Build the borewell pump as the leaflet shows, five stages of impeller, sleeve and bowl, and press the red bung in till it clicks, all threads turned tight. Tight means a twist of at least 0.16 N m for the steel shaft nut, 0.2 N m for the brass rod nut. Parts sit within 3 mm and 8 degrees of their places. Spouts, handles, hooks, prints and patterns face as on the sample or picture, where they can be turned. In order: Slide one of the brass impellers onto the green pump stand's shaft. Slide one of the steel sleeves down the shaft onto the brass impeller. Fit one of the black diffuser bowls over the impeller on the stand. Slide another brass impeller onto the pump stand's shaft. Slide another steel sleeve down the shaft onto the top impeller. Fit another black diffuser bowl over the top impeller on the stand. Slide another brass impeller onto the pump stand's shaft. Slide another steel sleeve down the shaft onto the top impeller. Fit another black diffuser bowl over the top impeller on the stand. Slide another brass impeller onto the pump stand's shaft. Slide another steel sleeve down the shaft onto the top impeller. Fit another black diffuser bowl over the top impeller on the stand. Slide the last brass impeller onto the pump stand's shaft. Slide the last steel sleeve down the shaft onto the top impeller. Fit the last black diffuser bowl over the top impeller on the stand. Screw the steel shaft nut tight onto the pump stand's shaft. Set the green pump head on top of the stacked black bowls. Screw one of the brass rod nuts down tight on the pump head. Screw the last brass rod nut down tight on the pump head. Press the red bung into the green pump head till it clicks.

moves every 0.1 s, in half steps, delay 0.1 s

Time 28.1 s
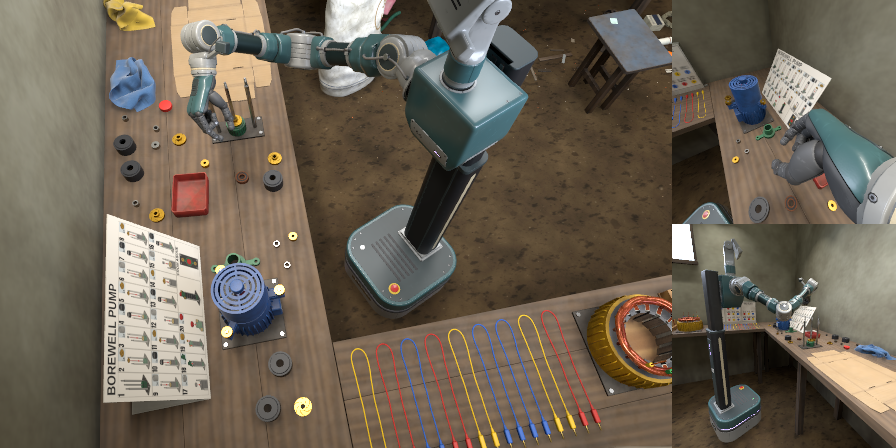C565 R443739418550580467445500416013t515527624i515567625m506543574r490540566l479539559e487746492

B492513536
B496507521
hold
hold
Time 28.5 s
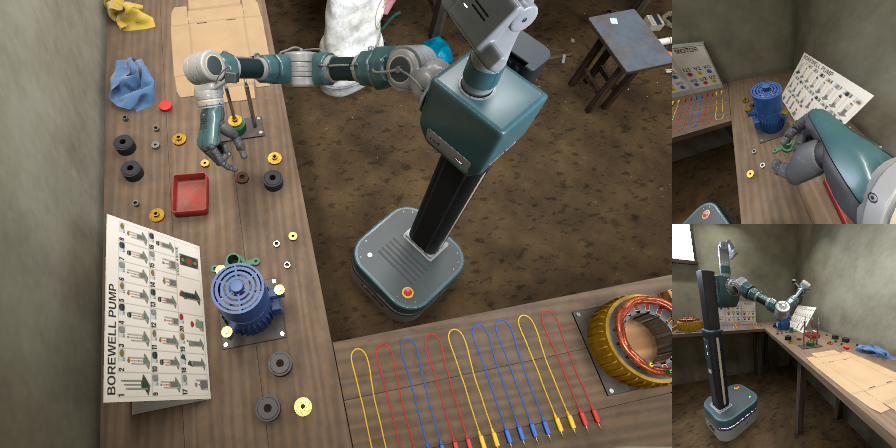C565 R450739402553580472453500412013t515527624i515567625m506543574r490540566l479539559e487746483

hold
hold
hold
R506508494
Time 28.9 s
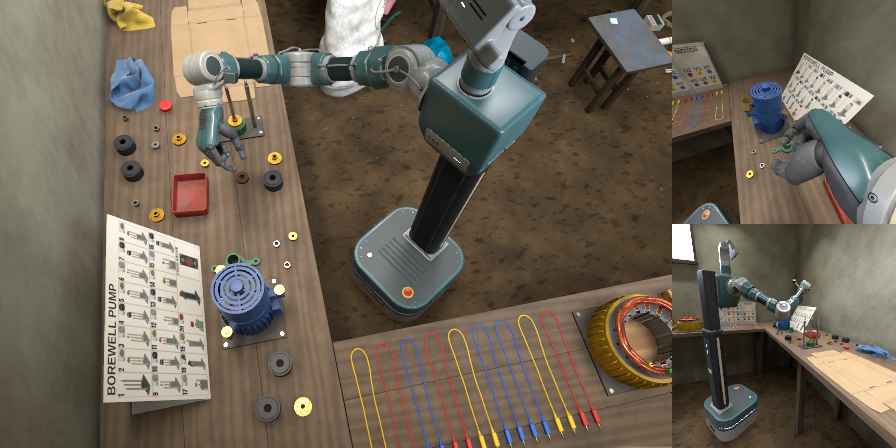C565 R450739403553580472453500412013t515527624i515567625m506543574r490540566l479539559e486746483

R505520492500498500500
R508538486500494500500
R513556478500492500500
R516576469500490500500
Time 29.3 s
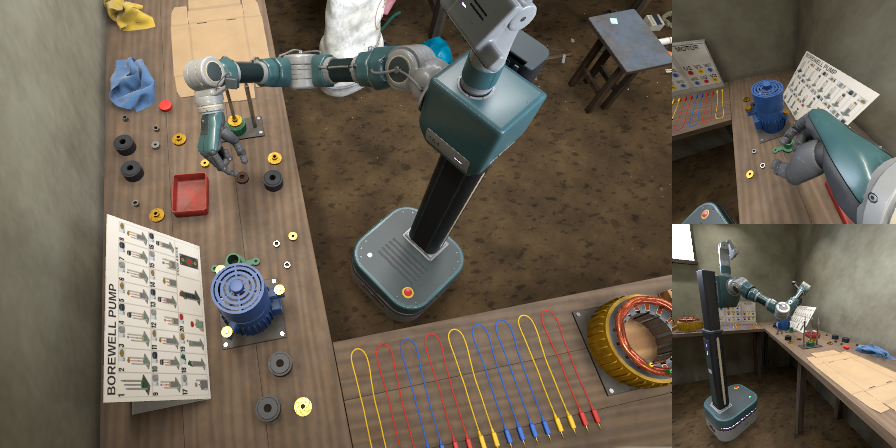C565 R451744401554580473455500410013t515527624i515567625m506543574r490540566l479539559e488749482

R521592464500488500500
R522600463500488500500
R524604462500488500500
R524604462500490500500
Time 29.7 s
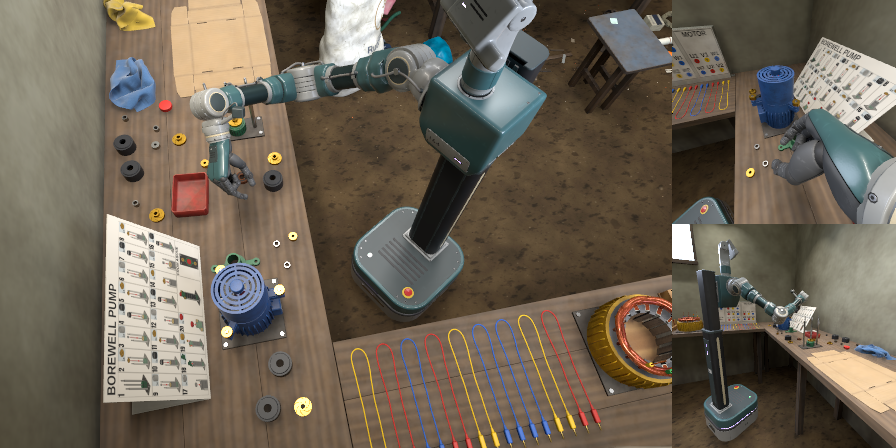C565 R454764394556580478463500407013t515527624i515567625m506543574r490540566l479539559e492758477

R524606462500492500500
R525604464501494502500
R524598467499494503500
R520584472
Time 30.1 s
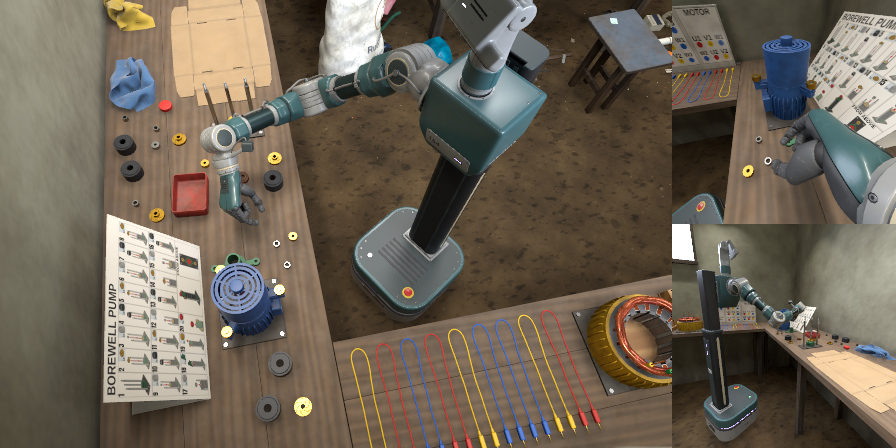C565 R459786386557580482469501405013t515527624i515567625m506543574r490540566l479539559e497766472

R519568477500498500500
R514546485
R510528489
R505512497
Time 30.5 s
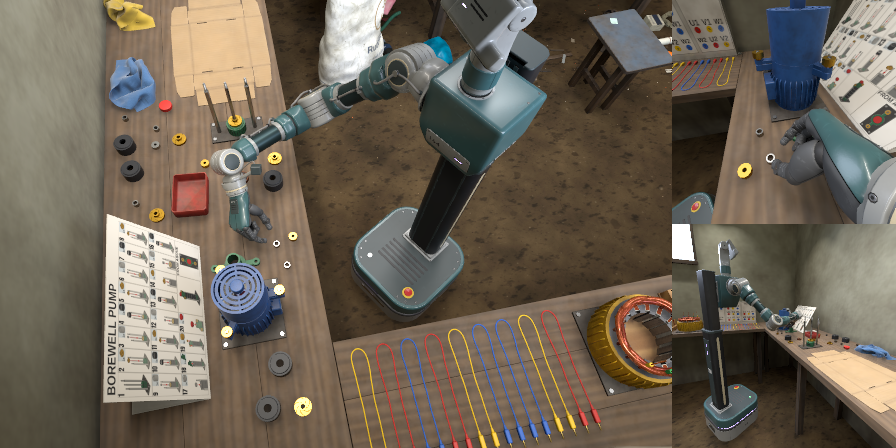C565 R462799382558580482470500404013t515527624i515567625m506543574r490540566l479539559e499769469

hold
hold
hold
hold
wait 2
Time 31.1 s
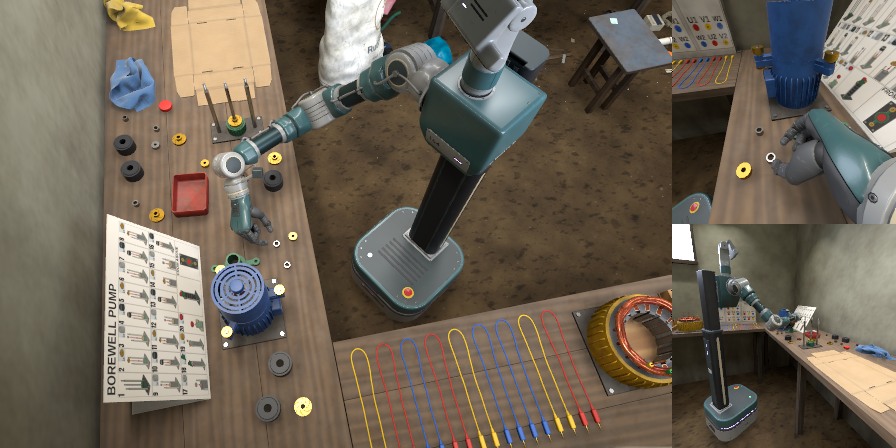C565 R462800382558580482470500404013t515527624i515567625m506543574r490540566l479539559e499770469

R501498502
hold
hold
R502498499
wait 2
R507502500
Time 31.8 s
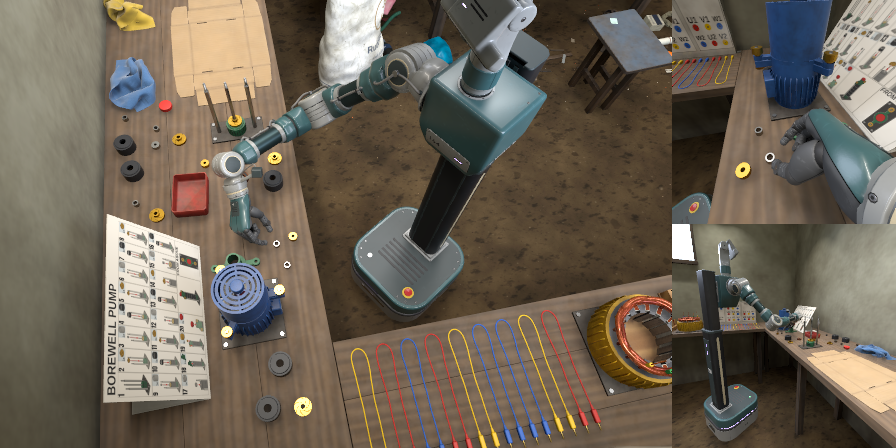C565 R461800382558580482470500404013t515527624i515567625m506543574r490540566l479539559e499769469

R512508497
R519518496
R522524494
R525530494
